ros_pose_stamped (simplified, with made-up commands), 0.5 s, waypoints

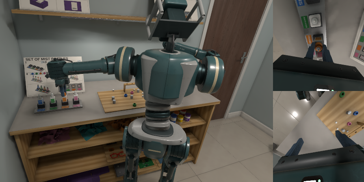R 416 3 256, 0 0 -100, 0 100 0, 110. L 163 661 98, 0 0 -100, 98 18 0, 25. Base. Camera -767 36 663, 89 11 -44, 17 -98 8
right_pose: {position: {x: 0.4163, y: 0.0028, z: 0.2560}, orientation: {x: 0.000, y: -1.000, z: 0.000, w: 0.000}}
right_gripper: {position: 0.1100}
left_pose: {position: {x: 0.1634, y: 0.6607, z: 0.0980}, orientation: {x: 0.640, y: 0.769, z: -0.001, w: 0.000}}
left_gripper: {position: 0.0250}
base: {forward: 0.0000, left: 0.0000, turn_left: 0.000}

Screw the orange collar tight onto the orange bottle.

right_pose: {position: {x: 0.4165, y: 0.0030, z: 0.2561}, orientation: {x: 0.000, y: -1.000, z: 0.000, w: 0.000}}
left_pose: {position: {x: 0.1636, y: 0.6607, z: 0.0969}, orientation: {x: 0.753, y: 0.658, z: 0.000, w: 0.000}}
left_gripper: {position: 0.0132}
base: {forward: 0.0001, left: 0.0000, turn_left: 0.000}
